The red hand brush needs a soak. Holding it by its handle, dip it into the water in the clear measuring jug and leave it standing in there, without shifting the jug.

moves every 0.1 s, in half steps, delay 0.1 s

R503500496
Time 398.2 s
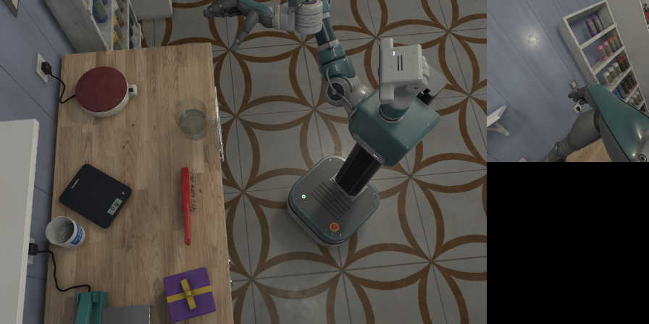C569 R483724424418529450444482581096t515488623i521606624m504606625r487607622l472604602e550762493

R500512491505496502500
R497532484511492504500
R486556476517488508500t500503501i500498501m500499500r500498500l500499501
R477574465525484510500t500508502i500496501m500498500r500497500l500498501
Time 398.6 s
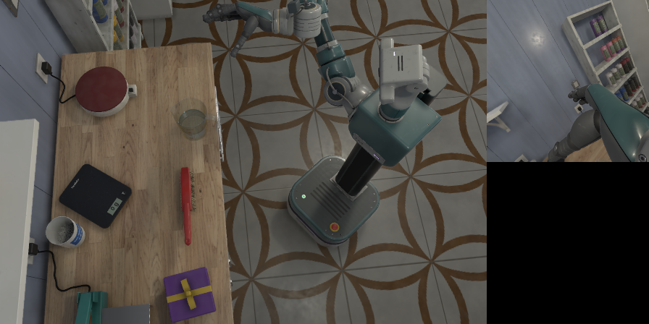C569 R482728422420530449442477578096t515488623i521606624m504606625r487607622l472604602e548765494

R466584456528482513500t500501500i500499500m500499500r500497500e440586504
R459586451530482512500t500508502i500495501m500495500r500497500l500498501e440586495
R456586443531484514500t500499500i500499500m500497500l500501500e454574495
R454584440531486514500t500501500i500498500m500499500r500499500e477544498
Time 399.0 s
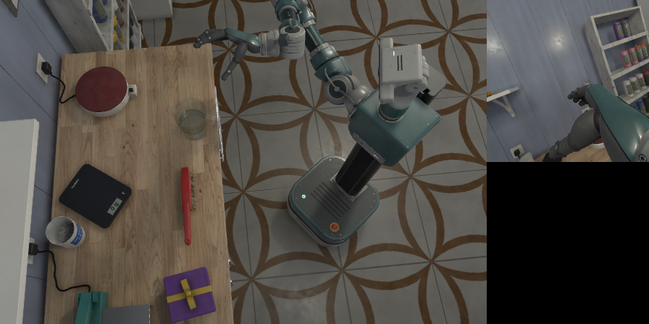C569 R475746414424535446436457563093t515494625i521601625m504603625r488603622l472602604e537780495

R455582437529486515500m500499500r500497500l500499501
R457580436528488513500t500504501i500497501r500496500l500495502
R460580435528488513500t500502500i500497500m500497500r500498500l500498501
R463582431527490511500t500503500m500499500r500496500l500496502
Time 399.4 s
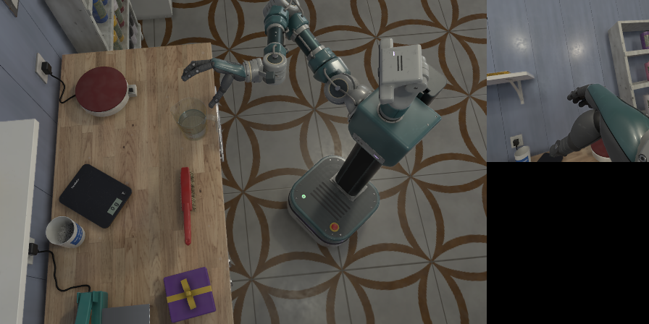C569 R466762402425538446436440548092t515494625i521600625m504602625r488600622l472600604e531788493

R469580429526492512500t500510501i500494501m500497500r500497500
R473580424526494512500t500502499i500498500m500495500r500497500l501500500
R480578423526494512500t500501499i500497500r500498500l500498501
R485578421523494511500t500498499i500501499m500499500r500497500l500497501
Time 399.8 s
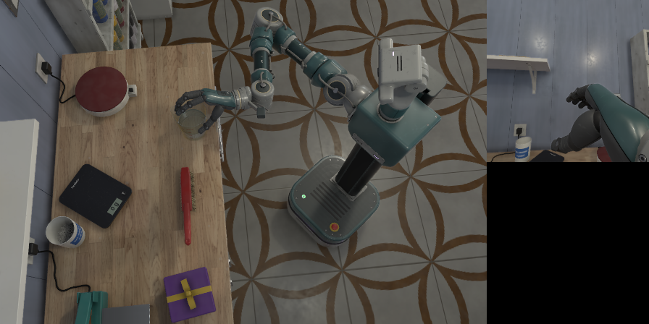C569 R459779388425542449439427530079t515502625i521594626m504598625r488596622l472597606e519799484

R491576420522496509500t500510500i500495500m500497500r500497500l500496502
R498576419521498508500t500502500i500498500l500499500
R504576419520500506500t500502500i500497500m500495500r500497500l500498501
R508576419520500506500t500501500i500499500m500499500r500496500l500496502e478568424
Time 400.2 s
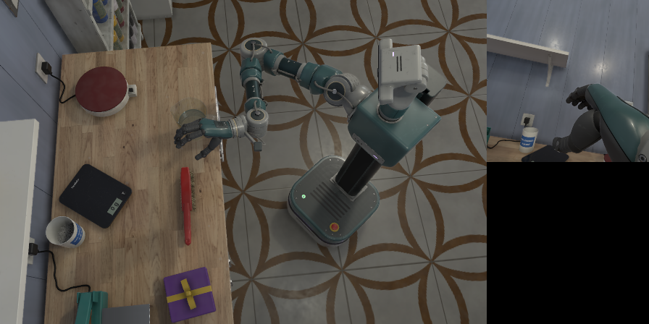C569 R456798369423545455444418513072t515505625i521591626m504594625r488593622l472594607e508819469

R512576417520502504500t500508500i500496500m500498500l500498501e481560423
R515576418520502504500t500499500i500501500m500499500r500497500
R516576417521504501500t500506500i500496500m500497500r500497500l500498501
R519576418520506500500t500499500i500498500
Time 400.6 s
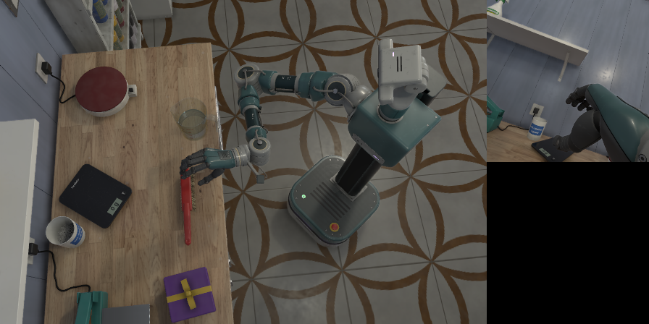C569 R458815352421549463447415501068t515507625i521590626m504592625r488589622l472591609e504833452

R522576419518508496500t500502500i500496500m500495500r500497500l500497500
R523580421517510494500i500497500m500495500l500497500e508544408
R516578426515514491500t500502500i500496500m500495500r500497500l500497500e509536407
R510574436516518488500i500499500m500499500r500496500l500497500
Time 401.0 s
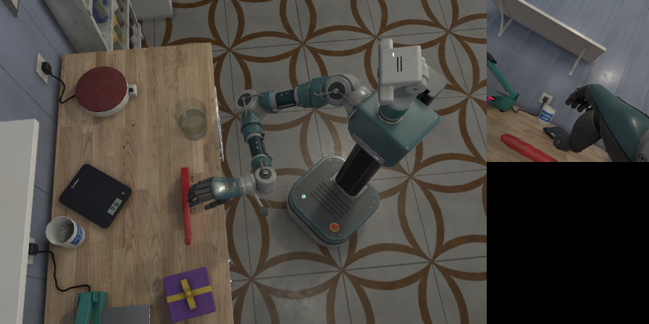C569 R462832335421555475444417494062t515509625i521585626m504586625r488586622l472587609e505844432

R500560453514520487500t500511499i500495500m500498500
R494542474510516489500t500499500i500499500m500499500
R493522490505510491500t500509499i500494499m500496499
Rt500497500i500499500m500497500
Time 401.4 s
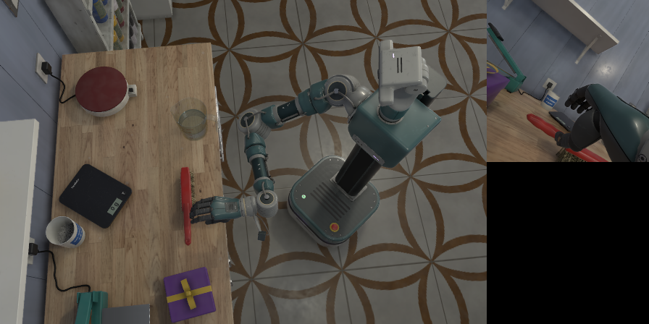C569 R461844327423563490437423494054t515514624i521582626m504584625r488582622l472584609e508849416

hold
R504498500500500500500i500502500
hold
R496506497
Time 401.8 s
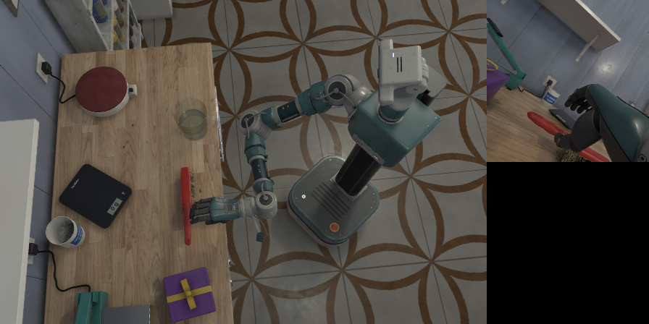C569 R461844327424564491436424495053t515513624i521581625m504581625r488582622l472584609e508849415

R485518496
R473532495
R463540493
R460542495e500500500
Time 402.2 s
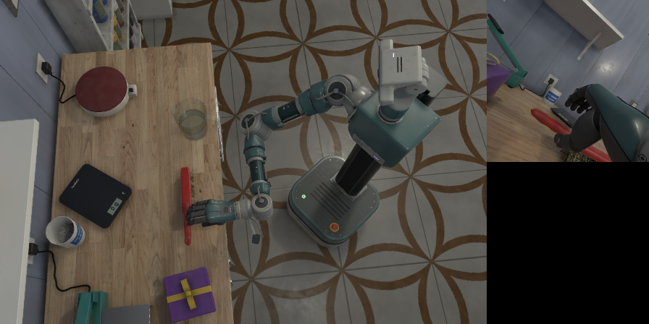C569 R457849326424565491436424495054t515513624i521581625m504581625r488582622l472584609e508850415

R460538495t500501500i500499500e497496499
R467530496t500502500r500497500l500497500
R476522496t500507500i500496500m500498500
R486512498t500502500i500497500m500497500l500498500
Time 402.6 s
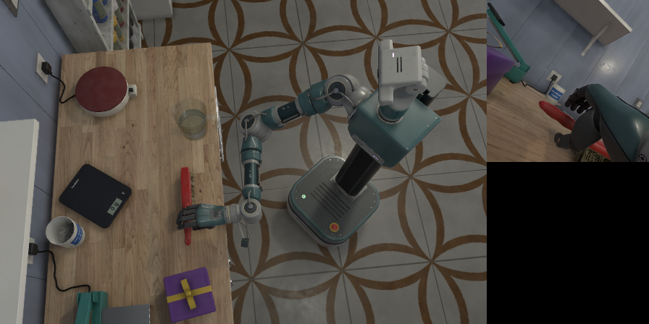C569 R448857325424565491436424495052t515514624i521581625m504581625r488581622l472582609e508850415

R496504500t500505500i500497500m500498500l500499500
Rt500499500i500500501m500498500
Rm500499500
Rt500504500i500495500m500495500r500495500l500495500
Rt500504500m500495500
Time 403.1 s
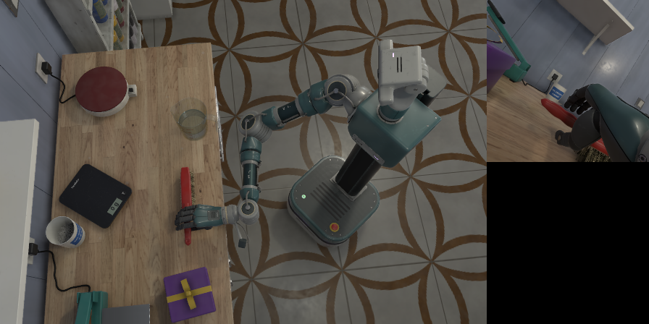C569 R447858325424564491436424494047t515517624i521578626m504578625r488579622l472581609e509850415

Rt500504500i500493499m500495500r500495500l500495500
Rt500504500i500495500m500495500r500495500l500495500
Rt500504500i500495500m500495500r500495500l500495500
Rt500504500i500496500m500495500r500495500l500495500
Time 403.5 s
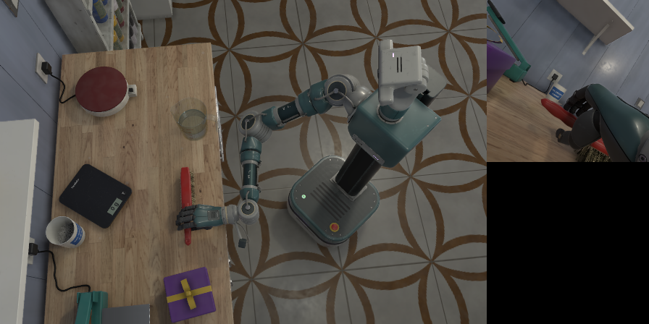C569 R447858325424564491436424494036t515521624i521571625m504572625r488573622l472575609e509850415

Rt500504500i500495500m500495500r500495500l500495500
Rt500504500i500495500m500495500r500495500l500495500
Rt500504500i500495500m500495500r500495500l500495500
Rt500505500i500495500m500495500r500495500l500495500
